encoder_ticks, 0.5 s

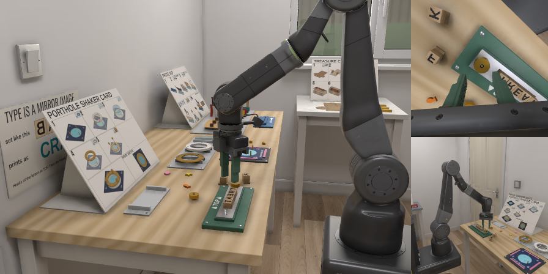R joints -5 21 106 0 53 137, 432 -34 63, 0 0 -100, -74 67 -1, 40. Torso joints 301. Base. Camera 179 961 452, 30 -92 -26, -95 -31 -1
1991,2286,3249,2044,2655,3607,40,301,0,0,2048

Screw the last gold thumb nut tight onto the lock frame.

1968,2322,3184,2049,2688,3019,41,301,0,0,2048
